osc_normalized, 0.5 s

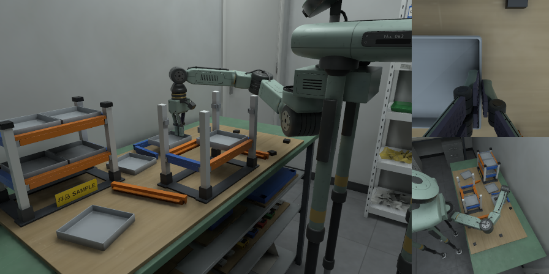R 743 29 77, 0 0 -100, -2 -100 0, 2. Base. Camera -94 958 461, 57 -76 -31, -80 -60 -1

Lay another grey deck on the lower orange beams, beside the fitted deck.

[-0.186, 0.148, 0.330, 0.004, 0.004, 0.538, 1.00, 0.000, 0.000, 0.000]
